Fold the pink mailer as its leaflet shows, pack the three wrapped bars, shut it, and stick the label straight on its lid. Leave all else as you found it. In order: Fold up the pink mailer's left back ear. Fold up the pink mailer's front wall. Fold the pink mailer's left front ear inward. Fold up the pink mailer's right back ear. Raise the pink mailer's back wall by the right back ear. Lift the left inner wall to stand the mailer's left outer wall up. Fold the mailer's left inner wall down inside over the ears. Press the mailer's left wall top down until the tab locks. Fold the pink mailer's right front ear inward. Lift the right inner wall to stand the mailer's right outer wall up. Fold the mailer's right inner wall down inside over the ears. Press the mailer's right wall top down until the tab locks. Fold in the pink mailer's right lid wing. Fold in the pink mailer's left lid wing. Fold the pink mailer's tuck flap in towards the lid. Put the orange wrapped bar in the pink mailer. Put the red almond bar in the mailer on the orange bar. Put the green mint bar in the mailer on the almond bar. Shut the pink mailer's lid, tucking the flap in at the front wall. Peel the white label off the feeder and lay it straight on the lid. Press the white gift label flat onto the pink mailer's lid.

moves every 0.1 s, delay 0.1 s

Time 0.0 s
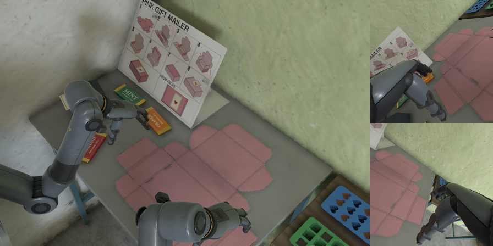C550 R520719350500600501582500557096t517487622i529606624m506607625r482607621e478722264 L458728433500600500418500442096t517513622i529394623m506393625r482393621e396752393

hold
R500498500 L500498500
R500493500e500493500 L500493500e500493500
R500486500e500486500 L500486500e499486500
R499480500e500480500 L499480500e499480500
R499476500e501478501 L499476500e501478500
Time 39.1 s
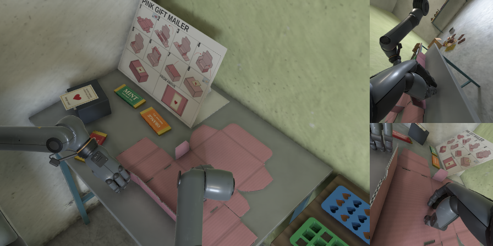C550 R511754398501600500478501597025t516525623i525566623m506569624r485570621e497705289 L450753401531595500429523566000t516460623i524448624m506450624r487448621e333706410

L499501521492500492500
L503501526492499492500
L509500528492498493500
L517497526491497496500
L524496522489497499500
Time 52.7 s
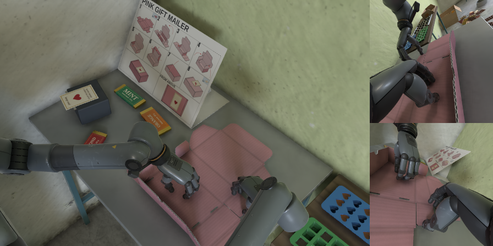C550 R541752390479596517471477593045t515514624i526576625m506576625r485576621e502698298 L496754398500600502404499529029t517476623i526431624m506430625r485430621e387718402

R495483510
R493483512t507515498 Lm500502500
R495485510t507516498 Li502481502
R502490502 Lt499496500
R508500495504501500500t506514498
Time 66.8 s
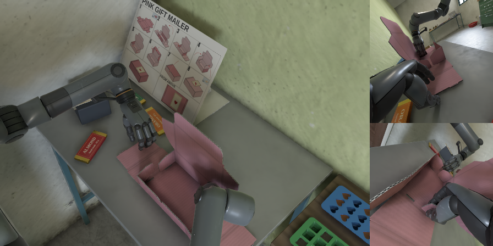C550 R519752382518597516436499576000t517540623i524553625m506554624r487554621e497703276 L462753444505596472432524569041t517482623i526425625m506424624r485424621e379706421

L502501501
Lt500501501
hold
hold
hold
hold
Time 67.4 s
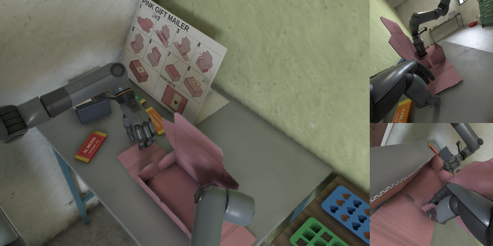C550 R519752382518597516436499576000t517540623i524553625m506554624r487554621e497703276 L462753444505596472432524569041t517482624i526425625m506424624r485424621e379706421

L503502500
L505502498
L506502497t500500499
L506502497
L506502497
L506502497
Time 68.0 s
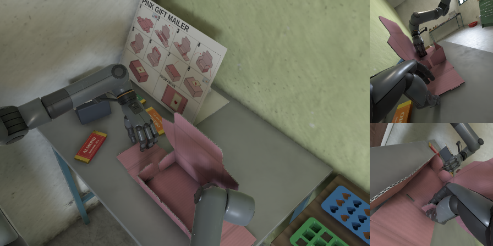C550 R519752382518597516436499576000t517540623i524553625m506554624r487554621e497703276 L463753442505596472432524569041t517482623i526425625m506424624r485424621e380706420

L506502497
L506502497t500500501
L506502497
L506502497
L506503496t500498500
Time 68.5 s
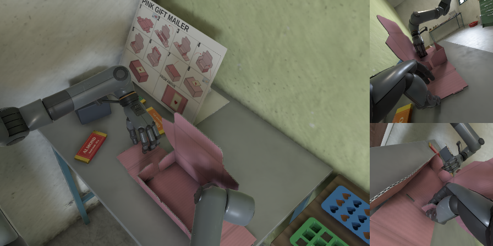C550 R519752382518597516436499576000t517540623i524553625m506554624r487554621e497703276 L465752440505596472432523569044t517485624i526425625m506424624r485424621e380707419

L506503496t500497500
R503514500 L506504496t500496500
L501503502t500494499
Lt500492499
Lt500492499
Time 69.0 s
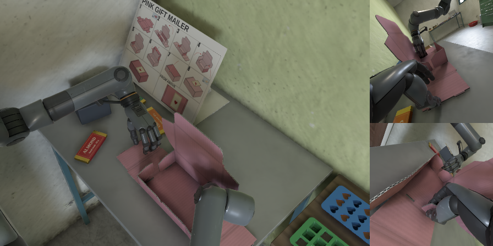C550 R519752382518597516436499576000t517540623i524553625m506553623r487553621e497703276 L465752440505596473432523569044t517485624i526425625m506424624r485424621e380707419

Lt500493499
R503514499 L503503500500500500500
Lt500492499
L504503499
L506503497
L506501496
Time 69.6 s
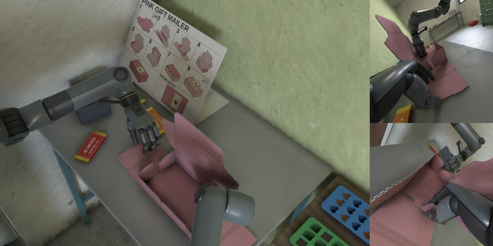C550 R519752382518597516436499576000t517540623i524553625m506553623r487553621e497703276 L465753440505596473432523569043t517484623i526425625m506424624r485424621e380707419

L506499497t500491500
L506495497t501489499
L506489497t501488499
L507484495t501486499
L509482493t501485499
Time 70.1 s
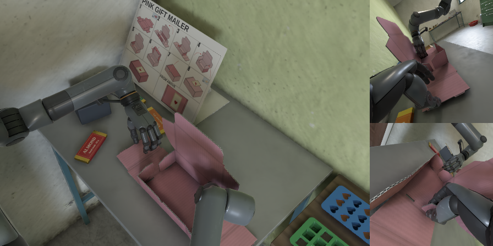C550 R519752382518597516436499577000t517540623i524553625m506553623r487553621e497703276 L466750439505596473432523569046t516487624i526425625m506424624r485424621e380707419

L512481490t502484498
L515483487t502482498
L517486484
L518490483t502481497
L515492487t502481497
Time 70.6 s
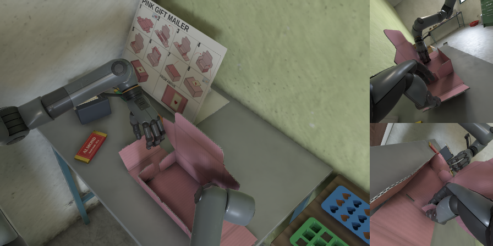C550 R520752382518597516436500577000t517540623i524553625m506553623r487553621e498703276 L470740435505596474431522569045t516486624i526425625m506424624r485424621e381706420

L507492495
L494494511t500502500
L481501526t499511502
R501514500498500500500 L477509528499499497500t499513502
L483513521499498492500
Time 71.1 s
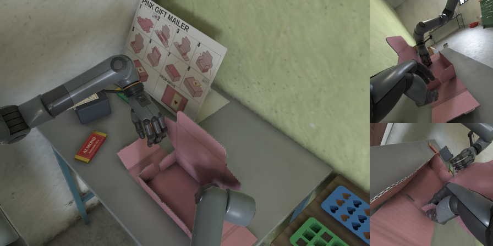C550 R520752382518597516436499577000t517540623i524553625m506553623r487553621e497703276 L468736437506596473432524569035t517476623i526425625m506424624r485424621e378706421

L489514513499498488500
L491514510500498486500
L493518509497498487500
L495525508492499488500
L500526504490500490500
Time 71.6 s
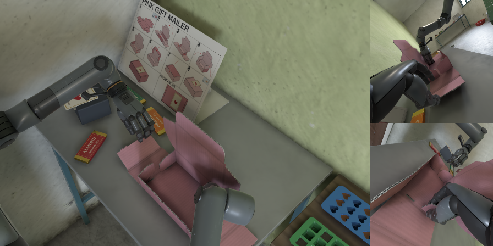C550 R520752383518597515436500576000t517540623i524553625m506553623r487553621e498703277 L462742443526592472436538567041t517482623i526425625m506424624r485424621e372710418

R501514499 L506520497491500492500
R502514498 L512511490494500495500
L517504484
L518493483
L516479485
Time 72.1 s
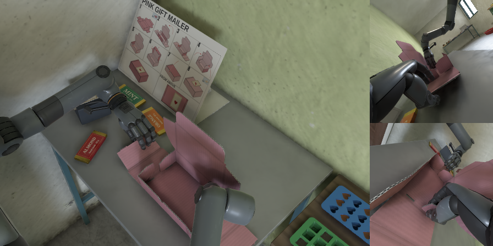C550 R520752383518597515435500576000t517540623i524553625m506553623r487553621e498703276 L466750438538584460442555560041t517482623i526425625m506424624r485424621e375713413

L515468486
L516463485
L520464481500500501500
R501514499 L524469476502500502500
L527477473503500503500
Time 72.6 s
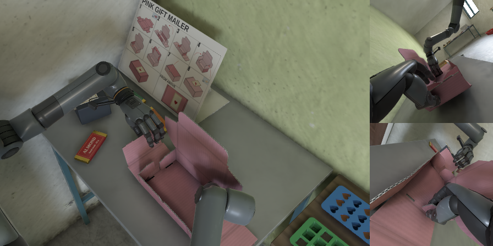C550 R520752382518597515436500576000t517539623i524553625m506553623r487553621e498703276 L474732429537585461441553561043t517484624i526425625m506424624r485424621e376713413

L529485471504500504500t500497500
L529493471505500505500
L527501473506500506500
L525508475507500507500t500497500
L522515479508500507500
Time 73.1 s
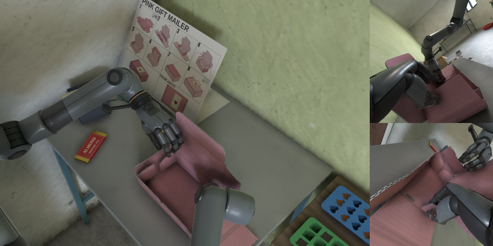C550 R520752383518597515435500576000t517540623i524553625m506553623r487553621e498703276 L487726415530590469438543565042t516483624i526425625m506424624r485424621e383712412

L518520483508500507500
L515523486507500507500
L511519491505500505500t501498500
L506512497
hold
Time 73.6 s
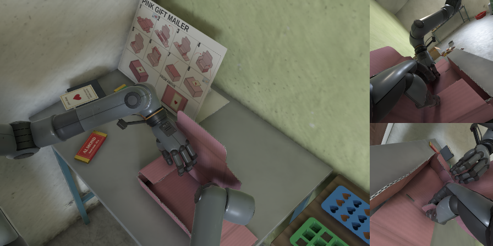C550 R520752383518597515435500576000t517540623i524553625m506553623r487553621e498703277 L495735407518597482433526570040t517481624i526425625m506424624r485424621e390711411

hold
L499499504t500502500i500497500m500498500r500498500
L495493508498500499500t500506500i501494500m500495500r500495500
L485487521494500496500t500508500
L475483533491500492500t500505500i500497500
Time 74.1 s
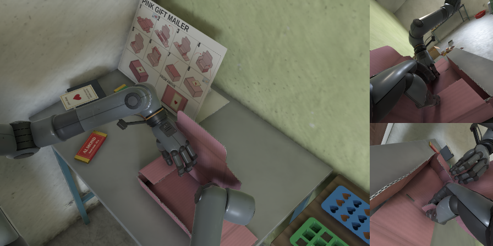C550 R520752383518597516435500576000t517540623i524553625m506553623r487553621e498703276 L493732408519596480434528570046t517484624i526421625m506421625r485421621e387711412

L474485534490500491500
L479490527491500493500
L483493523493500494500
L483494524493500494500
L476495532490500491500
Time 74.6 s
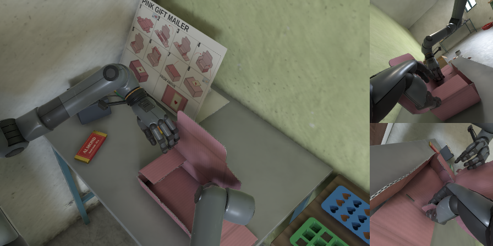C550 R520752383518597515436500576000t517540623i524553625m506553623r487553621e498703276 L480725423533588466439547564052t517487624i527419625m506419625r484419621e378712414

L468500540487500489500
L469512538488500490500
L476523530490500492500
L488532518493500494500
L498535506495500496500
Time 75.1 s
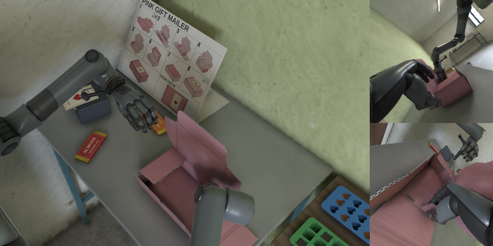C550 R520752383518597515436500576000t517540623i524553625m506553623r487553621e498703277 L465729439548573451449569552052t517487624i527419625m506419625r484419621e374712414

L509530493496501497500
L516523485
L521514480500500500500
L522507478
L522502479
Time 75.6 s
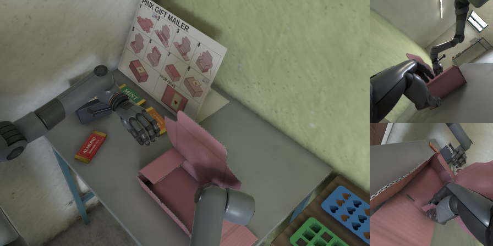C550 R520752383518597515436500576000t517540623i524553625m506553623r487553621e498703276 L471741433551568447453573549052t517487624i527419625m506419625r484419621e379715410

L521501479
L519498481
L518496482
L516495485
L514497488
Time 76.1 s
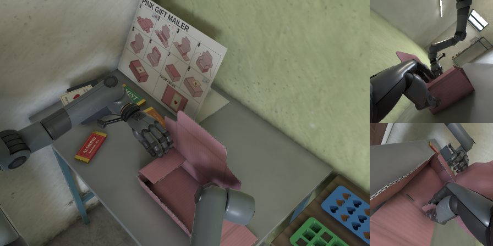C550 R520752383518597515435500576000t517540623i524553625m506553623r487553621e498703277 L480740423550568447453573550052t517487624i527419625m506419625r484419621e381717406

L511499491
L508500494501500502500
L506501496506500506500
L506503497510500510500
L506504497512500512500
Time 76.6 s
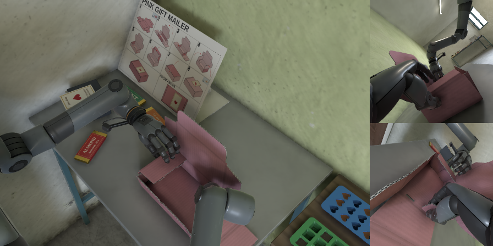C550 R520752383518597515435500576000t517540623i524553625m506553623r487553621e498703277 L484739418546574452449567554052t517488624i527419625m506419625r484419621e382717406

L506505497513500512500
L506506497513500512500t500499500
L506507497513500512500
L506508497513500512500
L506509497513500513500
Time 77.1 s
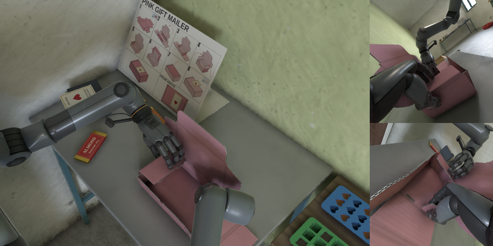C550 R520752383518597515436500576000t517540623i524553625m506553623r487553621e498703277 L486741417528592471437540566052t517488624i527419625m506419624r484419621e383714409

L505509497513500513500t500499500
L505510498513500514500m500499501
L505510498514500514500
L505509499513500512500
L504506499508500507500
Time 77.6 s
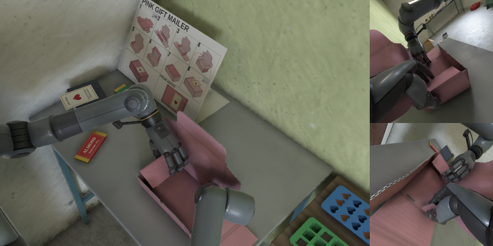C550 R520752383518597515436500576000t517540623i524553625m506553623r487553621e498703277 L487745416504600495431506572051t517487624i527419625m506421624r484419621e388710413

L503504500503500503500
Lm500495501
hold
Lt500497500i500503500m500498501r500503500
L502503501t500495500i500505500m500499501r500505500
L501503501t500495500
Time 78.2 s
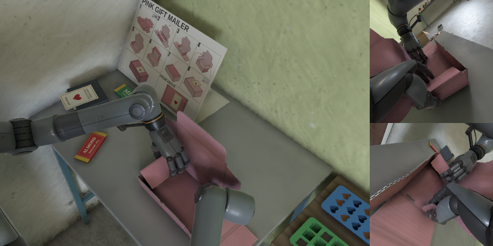C550 R520752383518597515436500576000t517540623i524553625m506553623r487553621e498703277 L487746416500600500431500572048t517486624i527420625m506422624r484420621e389710413

L500504501t500501500i500505500r500505500
L500504502t500501500i500505500r500505500
L500504502t500496500i500502500m500501500r500505500
L500503503t500492499i500503499m500502499
L500503503i500504499r500501500
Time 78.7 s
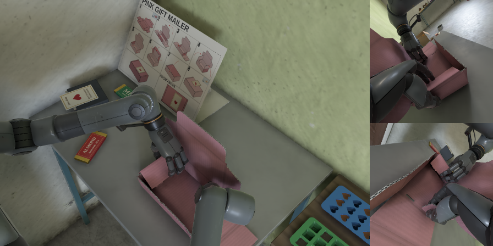C550 R520752383518597515436500576000t517540623i524553625m506553623r487553621e498703276 L486746416500600500431500572043t517483624i526425625m506422625r485427621e388710413

L500503504t500494499m500503500r500502499
L500503503i500504500r500503499
L500502503
L500503504i500505500m500503500r500501500
L499503504
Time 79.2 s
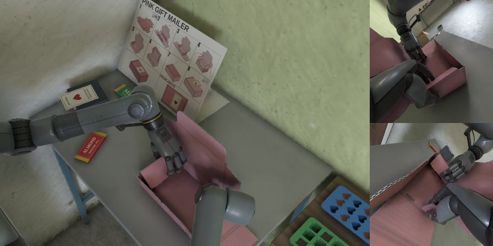C550 R520752383518597516435500576000t517540623i524553625m506553623r487553621e498703277 L486747416500600500431500572037t517479623i526426625m506424625r485428621e387710413

L499503504
L499504505r500502500
R501514499 L498504506m500504499
L498504506t501498500i500505499m500503499r500501500
L498504506
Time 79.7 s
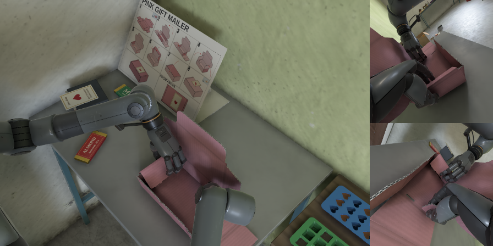C550 R520752383518597516435500576000t517540623i524553625m506553623r487553621e498703277 L485747417501600500431501572036t517477623i526425625m506423625r485427621e387710413

L497505507
L497505507t500499500
L497505507r500502499
Lr500502499
hold
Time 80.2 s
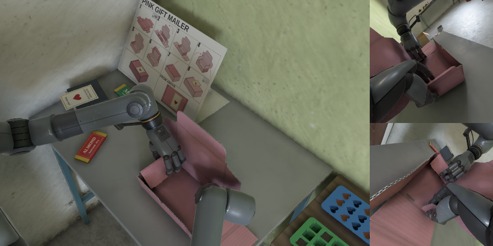C550 R520752382518597516435500576000t517540623i524553625m506553623r487554621e498703277 L484747417501600500431501573036t517475623i526423625m506421625r485425621e386710413

Lr500501500
hold
L501502502500500500500
hold
hold
Lr500501500
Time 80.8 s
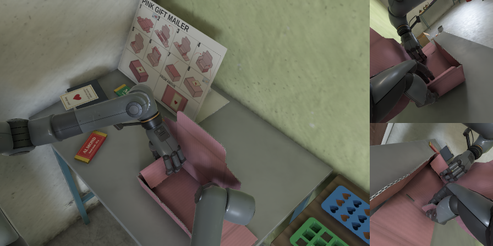C550 R520752383518597516435500576000t517540623i524553625m506553623r487553621e498703277 L485747417502600499431502573035t517475623i526424625m506422625r485425621e386711413

L501503503
hold
L500503503500500501500r500501500
L500503504
L498504507500499502500
L496505509501499503500r500501500
hold
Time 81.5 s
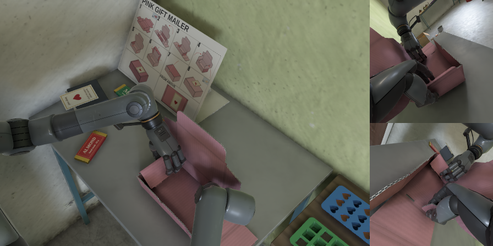C550 R520752383518597516435500576000t517540623i524553625m506553623r487553621e498703277 L484747418501600499431501572036t517475623i526424625m506422625r485425621e386710414

L498505507
L498505508
hold
L498505507r500502499
hold
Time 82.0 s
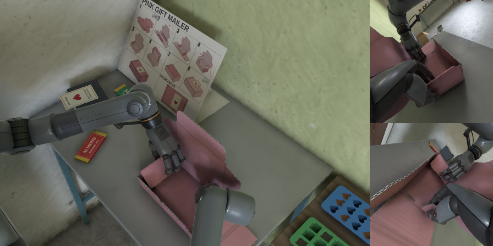C550 R520752383518597516435500576000t517540623i524553625m506554623r487554621e498703277 L484747418500600500431501573036t517475623i526423625m506421625r485424621e386710414

L501502502500500500500
Lr500501500
hold
R501514499
hold
L501503503500500501500r500501500
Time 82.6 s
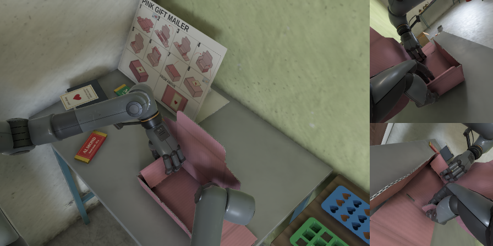C550 R520752383518597516435500576000t517540623i524553625m506553623r487554621e498703277 L484747418501600499431501573035t517475623i526424625m506423625r485425621e386710414

hold
R501514498
hold
L500503505
L498504506500499501500
L498505507501499502500
R501514499
hold
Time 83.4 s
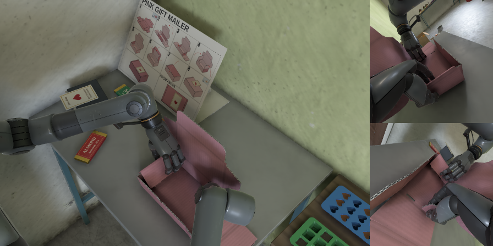C550 R520752383518597516435500576000t517540623i524553625m506554623r487554621e498703277 L484747418500600500431500572036t517475623i526424625m506422625r485425621e386710414

L498504506500499501500
hold
R501514499
Lr500501500
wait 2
L499508506
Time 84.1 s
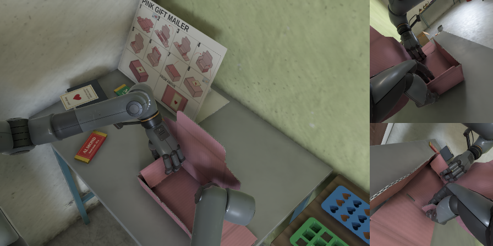C550 R520752383518597516435500576000t517540623i524553625m506554623r487554621e498703277 L484747418500600499431501572036t517475623i526423625m506421625r485424621e386710414

L498511506
L498513507
L498516507
L497518507
L496520508
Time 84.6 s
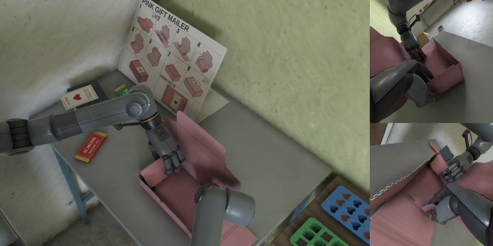C550 R520752383518597516435500576000t517540623i524553625m506554623r487554621e498703277 L484748418502600499431502572035t517475623i526424624m506422624r485424621e386710413

R501515500 L496519508
hold
L496517508r500501500
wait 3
Lr500501500
hold
hold
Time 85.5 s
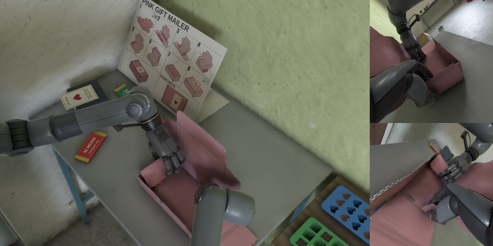C550 R520752383519597516435500576000t517540623i524553625m506554623r487554621e498703277 L484749418503600498431503572036t517475623i526423624m506421624r485424621e386711413

hold
Lr500501500
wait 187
L502501502i499506500
L507489496t500504500i500503500m500503500r500499500
R501515499 L508486495t500509501i500498500m500499500r500497500
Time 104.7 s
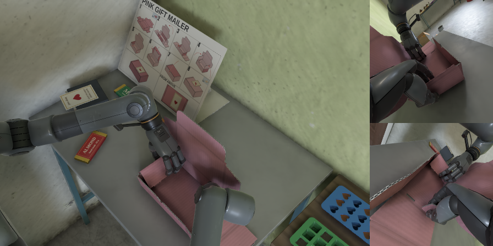C550 R520752383518597516435500576000t517540623i524553625m506553623r487553621e498703277 L485747418500600499430501572034t517476623i526425625m506424624r485424621e387710413

L505488496501499501500t500512501i501494500m500495500r500495500
R502514497 L498490496503495501500
L489489497506490501500
L487490496506488500500
L490494494505488499500
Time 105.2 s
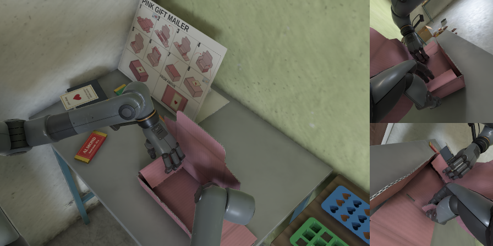C550 R520752383518597516435500576000t517540623i524553625m506553623r487553621e498703277 L481740415499600506422495563051t517487624i527420625m506419624r484419621e381712413

L493496493505488499500
L493497493505488500500
L494498494505488501500
L497500496506488501500
L499501496507488501500
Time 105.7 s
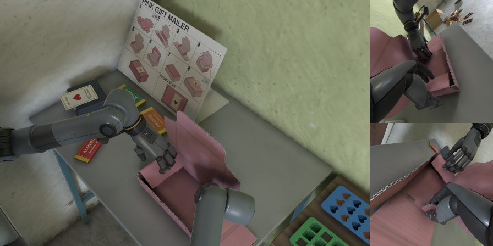C550 R520752383518597516435500576000t517540623i524553625m506553623r487554621e498703277 L477738412497599516410491543051t517487624i527420625m506419624r484419621e375716409

L498501495506488502500
L498500495506488501500
L499500496506487501500
R501514499 L499501495506487501500
L499502495506488500500
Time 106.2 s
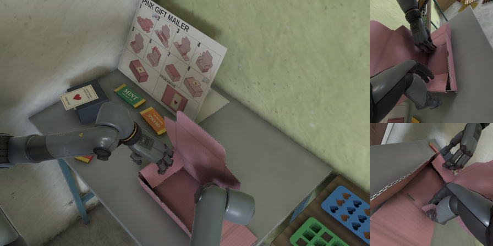C550 R520752383518597516435500576000t517540623i524553625m506553623r487553621e498703277 L475737409491596525403486519051t517487624i527420625m506419624r484419621e374718406

L499502495506488500500
L499502495505488500500
L500501495505488500500
L500502495506487500500
L501503495507485499500
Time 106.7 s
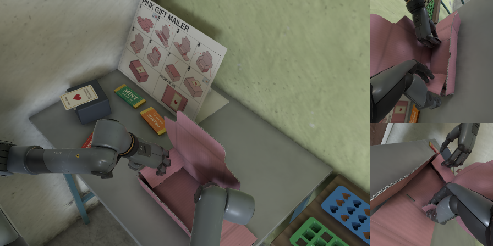C550 R520752383518597515435500576000t517540623i524553625m506553623r487553621e498703277 L473737406485593533401486494051t517487624i527420625m506419624r484419621e376720401

L501503494507484498500
L501503493508483498500
L502504494508483497500
L501505496507489493500
L500507498507495490500
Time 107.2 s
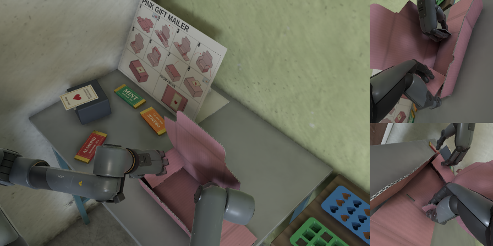C550 R520752383518597516435500576000t517540623i524553625m506553623r487553621e498703277 L473738403480590539406494466051t517487624i527420625m506419624r484419621e379722397

L499507500507497488500
L500507500507498488500
L500507500506499488500
L500508500505500488500
L500508500505500487500
